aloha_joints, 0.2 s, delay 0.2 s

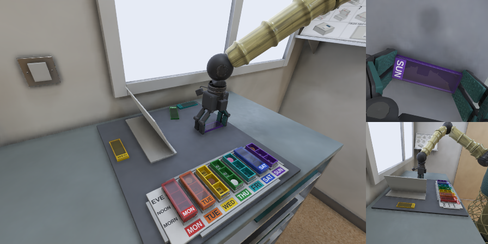R joints 133 37 25 107 -61 -51 58, 720 -301 17, 0 0 -100, -31 -95 0, 101. Torso joints 624. Base. Camera 447 229 398, 52 -67 -53, -77 -64 4
[2.317, 0.653, 0.442, 1.868, -1.072, -0.893, 1.015, 0.90, 0.624, 0.000, 0.000, 0.000]

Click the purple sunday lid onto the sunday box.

[2.359, 0.685, 0.462, 1.914, -1.094, -0.933, 0.930, 0.83, 0.625, 0.000, 0.000, 0.000]
